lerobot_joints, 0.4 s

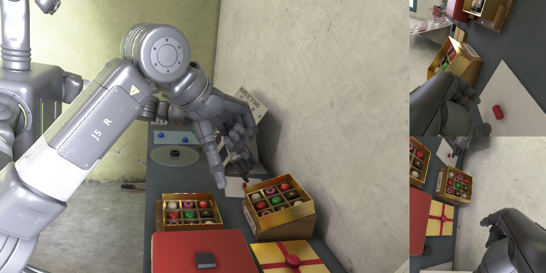R joints 76 68 -25 97 85 -90 -44, 499 -422 327, 44 -29 -85, 56 83 0, 72, tips 15 -12 123, 16 105 124, 6 44 75, -10 40 66, -21 39 60. L joints 77 15 -61 46 94 -58 -94, 697 58 50, 51 -9 -85, 17 99 -1, 21, tips 15 -22 125, 15 -72 125, 7 -43 74, -10 -40 66, -21 -39 59. Torso joints 232. Base. Camera 362 -855 542, 18 92 -35, 98 -16 8
{"right_j1.pos": 76.0, "right_j2.pos": 67.9, "right_j3.pos": -24.9, "right_j4.pos": 97.4, "right_j5.pos": 85.3, "right_j6.pos": -89.8, "right_j7.pos": -43.8, "right_grip.pos": 75, "right_thumb_x.pos": 15.1, "right_thumb_y.pos": -12.3, "right_thumb_z.pos": 123.0, "right_index_x.pos": 15.6, "right_index_y.pos": 105.5, "right_index_z.pos": 123.8, "right_middle_x.pos": 5.9, "right_middle_y.pos": 43.9, "right_middle_z.pos": 74.8, "right_ring_x.pos": -10.0, "right_ring_y.pos": 39.9, "right_ring_z.pos": 66.3, "right_little_x.pos": -21.0, "right_little_y.pos": 39.3, "right_little_z.pos": 60.1, "left_j1.pos": 77.0, "left_j2.pos": 15.3, "left_j3.pos": -61.4, "left_j4.pos": 46.3, "left_j5.pos": 94.4, "left_j6.pos": -58.4, "left_j7.pos": -93.5, "left_grip.pos": 22, "left_thumb_x.pos": 15.1, "left_thumb_y.pos": -21.9, "left_thumb_z.pos": 124.7, "left_index_x.pos": 15.2, "left_index_y.pos": -71.9, "left_index_z.pos": 125.1, "left_middle_x.pos": 6.7, "left_middle_y.pos": -43.5, "left_middle_z.pos": 74.1, "left_ring_x.pos": -9.8, "left_ring_y.pos": -40.2, "left_ring_z.pos": 65.9, "left_little_x.pos": -21.4, "left_little_y.pos": -39.3, "left_little_z.pos": 59.4, "t1.pos": 232.5, "forward.pos": 0.0, "left.pos": 0.0, "turn_left.pos": 0.0}

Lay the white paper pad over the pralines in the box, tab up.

{"right_j1.pos": 76.0, "right_j2.pos": 67.9, "right_j3.pos": -25.0, "right_j4.pos": 97.4, "right_j5.pos": 85.3, "right_j6.pos": -89.8, "right_j7.pos": -43.8, "right_grip.pos": 75, "right_thumb_x.pos": 14.9, "right_thumb_y.pos": -12.0, "right_thumb_z.pos": 123.1, "right_index_x.pos": 15.8, "right_index_y.pos": 105.6, "right_index_z.pos": 124.2, "right_middle_x.pos": 5.8, "right_middle_y.pos": 43.2, "right_middle_z.pos": 75.0, "right_ring_x.pos": -10.0, "right_ring_y.pos": 39.9, "right_ring_z.pos": 66.1, "right_little_x.pos": -21.6, "right_little_y.pos": 39.4, "right_little_z.pos": 60.6, "left_j1.pos": 76.1, "left_j2.pos": 15.3, "left_j3.pos": -61.3, "left_j4.pos": 46.1, "left_j5.pos": 94.1, "left_j6.pos": -57.5, "left_j7.pos": -94.6, "left_grip.pos": 22, "left_thumb_x.pos": 15.2, "left_thumb_y.pos": -21.7, "left_thumb_z.pos": 124.7, "left_index_x.pos": 15.1, "left_index_y.pos": -71.9, "left_index_z.pos": 125.1, "left_middle_x.pos": 6.7, "left_middle_y.pos": -43.5, "left_middle_z.pos": 74.2, "left_ring_x.pos": -9.8, "left_ring_y.pos": -40.3, "left_ring_z.pos": 65.8, "left_little_x.pos": -20.8, "left_little_y.pos": -39.3, "left_little_z.pos": 58.9, "t1.pos": 232.5, "forward.pos": 0.0, "left.pos": -0.1, "turn_left.pos": 0.0}
